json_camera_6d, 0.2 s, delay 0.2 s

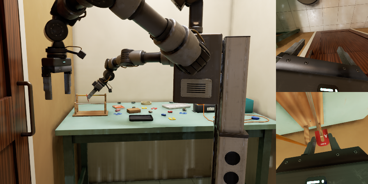R -351 32 1630, -67 74 -4, 20 12 -97, 42. L -273 4 783, 0 99 15, -21 15 -97, 110. Base. Camera 416, 0 -99 -15
{"right": {"position": [-0.351, 0.032, 1.630], "rotation": [0.714, 0.662, 0.228, 0.197, 0.123, -0.973], "gripper": 0.042}, "left": {"position": [-0.273, 0.004, 0.783], "rotation": [0.979, 0.032, -0.203, -0.206, 0.146, -0.968], "gripper": 0.110}, "base": [0.000, 0.000, 0.000]}

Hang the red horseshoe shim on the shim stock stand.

{"right": {"position": [-0.352, 0.038, 1.638], "rotation": [0.703, 0.665, 0.250, 0.208, 0.144, -0.967], "gripper": 0.035}, "left": {"position": [-0.272, 0.005, 0.783], "rotation": [0.979, 0.032, -0.204, -0.206, 0.146, -0.968], "gripper": 0.110}, "base": [0.000, 0.000, 0.000]}
